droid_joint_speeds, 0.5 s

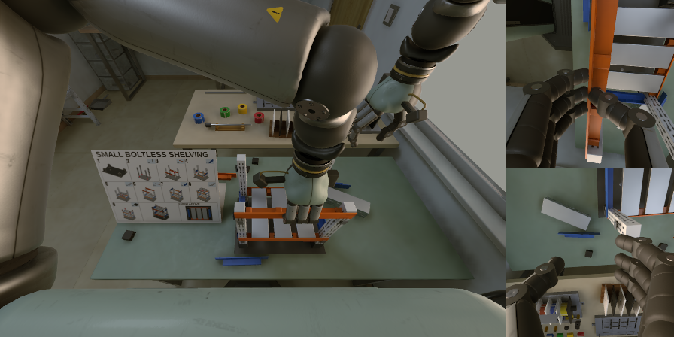R joints 150 43 -134 110 -80 38 54, 470 -300 1120, 0 0 -100, 0 100 0, 59, tips 0 -40 145, 23 37 147, 0 37 146, -23 37 146. L joints 126 -1 -94 114 -64 36 31, 293 -101 1047, -12 -2 -99, 99 -3 -12, 0, tips 0 7 143, 23 -8 146, 0 -7 146, -23 -6 146. Torso joints 698. Base. Head 0 52. Camera 127 -2 1418, 62 0 -78, 0 -100 0

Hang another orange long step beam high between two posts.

[0.01, 0.00, 0.00, 0.01, 0.00, 0.00, 0.01, 0.53, 0.000, 0.000, 0.000, 0.000, 0.000, 0.000, 0.000, 0.000, 0.000, 0.000, 0.000, 0.000, -0.04, -0.02, -0.05, 0.07, 0.07, -0.09, 0.07, 1.00, 0.000, 0.000, 0.000, 0.000, 0.000, 0.000, 0.000, 0.000, 0.000, 0.000, 0.000, 0.000, 0.000, 0.000, 0.000, 0.000, 0.00, 0.00]
